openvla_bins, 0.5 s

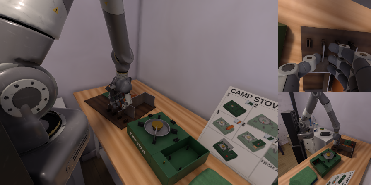R -101 68 755, -10 85 52, -76 -40 51, 16, tips 0 -21 176, 30 18 178, 0 18 178, -30 19 178. Base. Camera 508, 5 -89 -46

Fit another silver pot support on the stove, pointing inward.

127 144 136 128 128 128 26 128 128 128 128 128 128 128 128 128 128 128 128 128 128 128
